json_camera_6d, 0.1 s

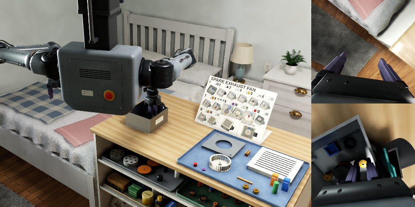R -18 64 2074, 0 89 45, 74 -31 60, 22. L -555 -36 1931, -2 90 44, 98 11 -18, 94. Base. Camera 1004, 2 -90 -44
{"right": {"position": [-0.018, 0.064, 2.074], "rotation": [-0.678, -0.330, 0.657, 0.735, -0.308, 0.604], "gripper": 0.022}, "left": {"position": [-0.555, -0.036, 1.931], "rotation": [0.208, -0.431, 0.878, 0.978, 0.106, -0.180], "gripper": 0.094}, "base": [0.000, 0.000, 0.000]}

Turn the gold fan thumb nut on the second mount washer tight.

{"right": {"position": [-0.018, 0.065, 2.075], "rotation": [-0.295, -0.438, 0.849, 0.955, -0.136, 0.262], "gripper": 0.000}, "left": {"position": [-0.555, -0.036, 1.931], "rotation": [0.208, -0.431, 0.878, 0.978, 0.106, -0.180], "gripper": 0.094}, "base": [0.000, 0.000, 0.000]}
